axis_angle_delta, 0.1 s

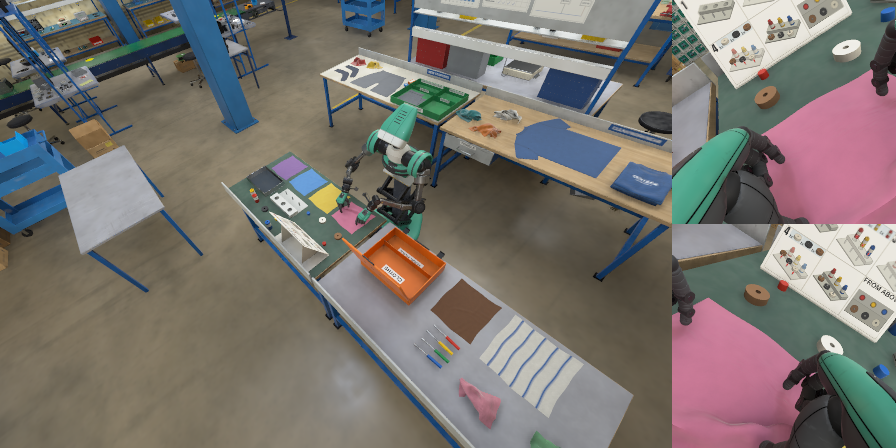R 556 -85 29, 0 18 -98, 100 8 2, 41, tips 15 8 124, 15 85 125, 7 44 75, -10 40 66, -21 39 59. L 554 90 24, 1 -17 -98, -100 7 -2, 43, tips 15 -8 125, 15 -88 126, 6 -43 74, -10 -40 65, -21 -39 59. Base. Camera 1425 1088 1656, -34 -53 -78, -75 65 -12

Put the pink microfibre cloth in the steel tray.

right position: 0.0 0.0 -0.1; gripper: 4.2; thumb: 0.0 -0.1 0.0; index: 0.0 0.1 -0.1; middle: 0.0 0.0 0.0; little: 0.0 0.0 -0.1
left position: 0.0 0.0 0.0; gripper: 5.3; thumb: 0.0 0.8 -0.1; index: 0.0 -0.5 -0.1; middle: 0.0 0.0 0.1; ring: 0.0 0.0 0.1; little: 0.0 0.0 0.1
base: 0.0 0.0 0.0
